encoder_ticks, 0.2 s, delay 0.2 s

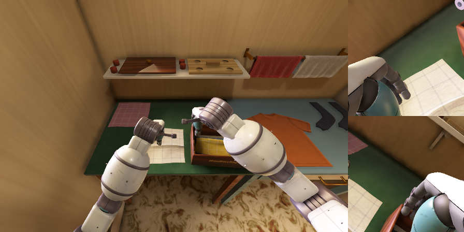R joints 50 35 -39 127 20 -97 49, 616 -115 153, 1 -1 -100, 100 1 1, 37, tips 22 29 153, 30 87 155, 6 87 155. L joints 32 12 -24 120 -1 -91 27, 620 77 61, 1 1 -100, -100 0 -1, 37, tips 22 -29 154, 30 -87 155, 6 -87 155. Torso joints 494. Base. Head 0 46. Camera 188 0 682, 70 0 -72, 0 -100 0
2616,2443,1604,3497,2275,948,2608,37,22,29,153,30,87,155,6,87,155,2410,2188,1770,3417,2038,1011,2351,37,22,-29,154,30,-87,155,6,-87,155,494,0,0,2048,2047,2568

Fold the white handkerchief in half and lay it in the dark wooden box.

2627,2409,1579,3487,2249,931,2616,37,22,30,153,30,86,155,6,86,155,2400,2210,1794,3427,2062,1018,2341,37,22,-29,154,30,-87,155,6,-86,154,494,0,0,2048,2047,2568
